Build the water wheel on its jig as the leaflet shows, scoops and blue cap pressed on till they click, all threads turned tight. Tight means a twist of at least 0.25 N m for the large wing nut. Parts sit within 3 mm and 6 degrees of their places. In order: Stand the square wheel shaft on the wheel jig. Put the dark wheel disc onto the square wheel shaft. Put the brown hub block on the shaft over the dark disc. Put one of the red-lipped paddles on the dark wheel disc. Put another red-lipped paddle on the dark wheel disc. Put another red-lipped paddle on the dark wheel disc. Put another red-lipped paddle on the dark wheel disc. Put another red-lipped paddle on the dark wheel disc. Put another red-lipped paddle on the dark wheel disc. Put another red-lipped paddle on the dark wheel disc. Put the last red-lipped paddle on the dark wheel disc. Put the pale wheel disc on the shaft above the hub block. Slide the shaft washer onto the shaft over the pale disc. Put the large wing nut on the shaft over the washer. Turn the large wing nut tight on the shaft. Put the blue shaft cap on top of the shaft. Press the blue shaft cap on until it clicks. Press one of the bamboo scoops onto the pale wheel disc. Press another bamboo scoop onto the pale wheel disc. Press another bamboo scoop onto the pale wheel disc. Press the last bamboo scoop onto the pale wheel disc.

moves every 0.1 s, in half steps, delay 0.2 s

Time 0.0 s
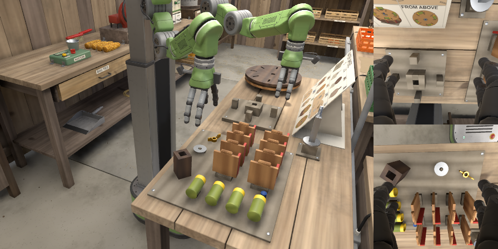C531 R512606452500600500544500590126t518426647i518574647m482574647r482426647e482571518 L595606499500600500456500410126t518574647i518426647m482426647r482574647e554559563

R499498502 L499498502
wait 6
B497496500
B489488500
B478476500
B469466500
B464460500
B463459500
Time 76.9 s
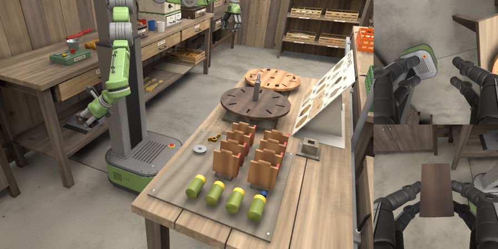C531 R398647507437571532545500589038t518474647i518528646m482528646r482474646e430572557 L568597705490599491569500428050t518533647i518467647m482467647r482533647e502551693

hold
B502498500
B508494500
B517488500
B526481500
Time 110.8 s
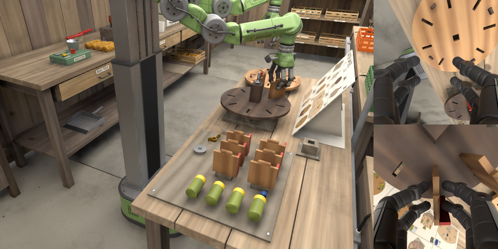C531 R601619537500600502467498594019t518483646i518518647m482517646r482483646e524558527 L607596629490599491569500427050t518533647i518467647m482467647r482533647e539551617

R498450499
R492450494500502502500t500496500i500503500m500504500r500496500
R486460485500506502500
R476474469500510500500
R463484449500514500500
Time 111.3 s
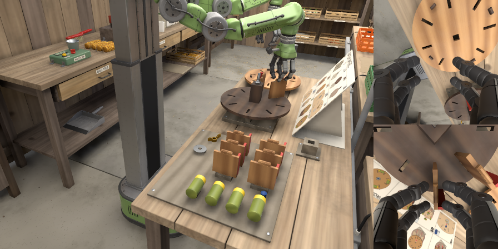C531 R601608536500600502467498594021t518482647i518518647m482518646r482482646e524556527 L607597629490599491569500427050t518533647i518467647m482467647r482533647e539551617

R451494431500518500500
R444500419498520500500
R441506413499522502500
R441510413499524502500
R441512413498524500500
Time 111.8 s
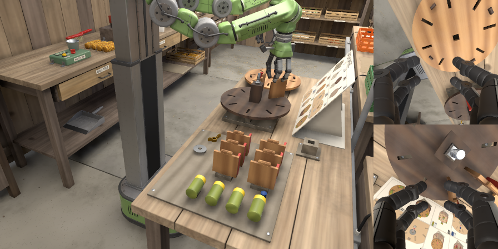C531 R591605522501600502481498598026t518479647i518521647m482521646r482479646e515561521 L607596629490599491569500427050t518533647i518467647m482467647r482533647e539551617

R441514413498522500500
R441516413499522502500
R441516415500522502500
R441516413500522500500
R441516413498522500500
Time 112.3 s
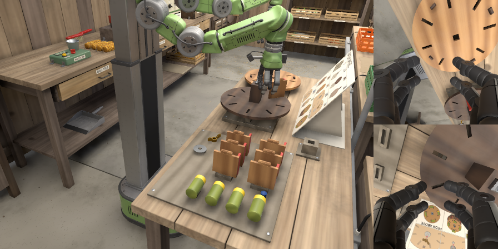C531 R575608498501600501502499600026t518479647i518521647m482521646r482479646e502567513 L607596629490599491569500427050t518533647i518467647m482467647r482533647e540551617

R441516415498524500500
R441516417498524500500
R441518417499522502500
R443518415499522502500
R444518419498520500500
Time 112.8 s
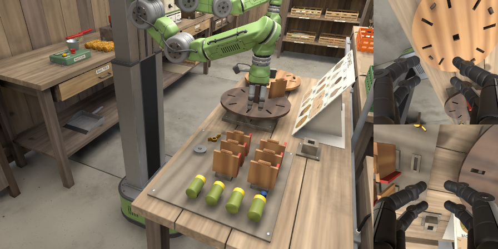C531 R558613473501600501526499597026t518479647i518521647m482521646r482479646e491572506 L607596629490599491569500427050t518533647i518467647m482467647r482533647e540551617

R447516424498520500500
R457512438498516500500
R469508456498512500500
R482504476498508500500
R491502490
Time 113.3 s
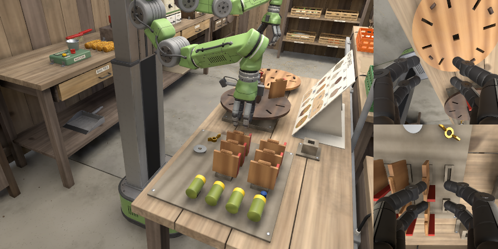C531 R546618454501600500541499591026t518479647i518521647m482521646r482479646e488573501 L607596629490599491569500427050t518533647i518467647m482467647r482533647e540551617

hold
hold
hold
hold
hold
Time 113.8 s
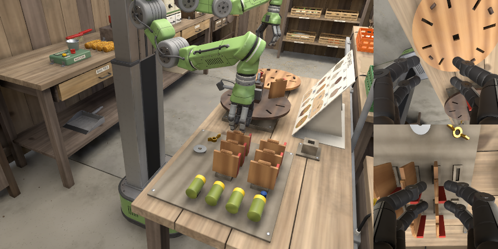C531 R544618451501600500545500589026t518479647i518521647m482521646r482479646e487573500 L607596629490599491569500427050t518533647i518467647m482467647r482533647e540551617

R499498502
hold
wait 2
R498514500t500504500i500496500m500496500r500505500
R496532501
R496542501t500501500i500499500m500499500r500501500
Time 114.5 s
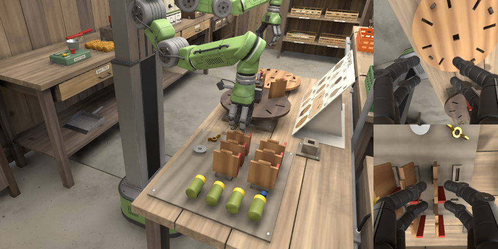C531 R544618451501600500545500590026t518479647i518521647m482521646r482479646e487573501 L607596629490599491569500427050t518533647i518467647m482467647r482533647e540551617

R498544499500500500500t500506498i500491497m500491497r500508497
R500540500t500501500i500499500m500498500r500501500
R498534500t500504499i500495499m500495499r500505499
R498520500t500498501i500503501m500502501r500497501
Rm500502501r500498501
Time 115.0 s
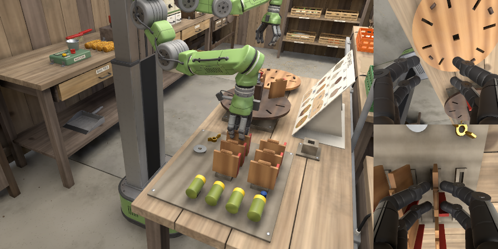C531 R544630451500600500545500590014t518485646i518514646m482515645r482486646e486577501 L607596629490599491569500427050t518533647i518467647m482467647r482533647e540551617

hold
Rt500502501i500498501m500499501r500501501
Rt500505500i500496500m500496500r500504500
Rt500505500i500495500m500495500r500505500
Rt500506500i500495500m500495500r500505500
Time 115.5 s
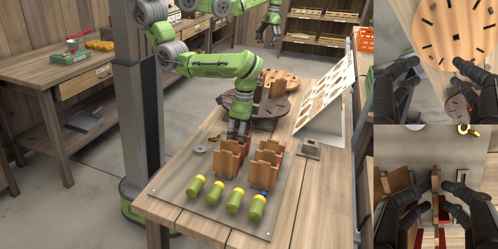C531 R544632451500600500545500590016t518484647i518516647m482516647r482484647e486577502 L607596629490599491569500427050t518533647i518467647m482467647r482533647e540551617

Rt500505500i500495500m500495500r500505500
Rt500501500i500499500m500495500r500505500
Rt500507497i500490496m500490496r500510496
Rt500520489i500472484m500473484r500527484
Rt500530480i500459470m500460470r500540470
Rt500532478i500457466m500457466r500543466
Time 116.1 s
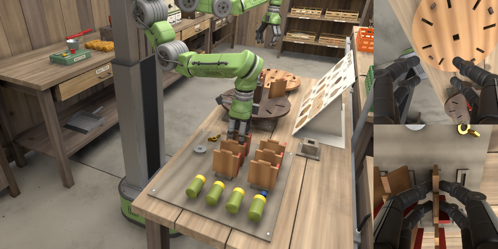C531 R544631451500600500545500590005t518490647i518511647m482510647r482490647e486577502 L607596629490599491569500427050t518533647i518467647m482467647r482533647e540551617

Ri500457467m500458467r500542467
Rr500541468
hold
hold
R498490500
R498482500
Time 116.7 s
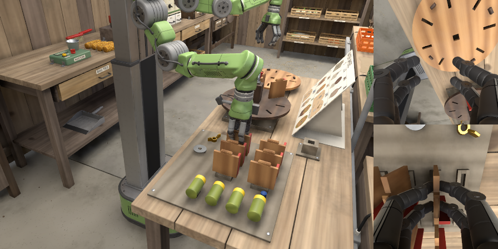C531 R544632451500600500545500590001t518493646i518509646m482509646r482492646e486577502 L607596629490599491569500427050t518533647i518467647m482467647r482533647e540551617

R498478500
R499478502
R504472507
R512466518
R528462539
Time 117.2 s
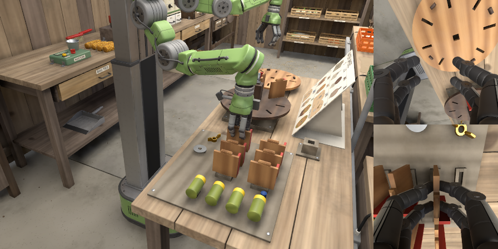C531 R545626452500600500545500590001t518493646i518509646m482509646r482492646e487576501 L607596629490599491569500427050t518533647i518467647m482467647r482533647e540551617

R545462559
R558464573
R564468579t500530480
R566474581
R567480583
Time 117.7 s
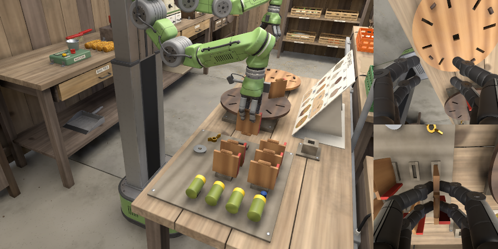C531 R556617465500600499545501590001t518493646i518509646m482509646r482492646e490574504 L607596629490599491569500427050t518533647i518467647m482467647r482533647e540551617

R567482583
R567484583
R569488582
R568492580
R571494582
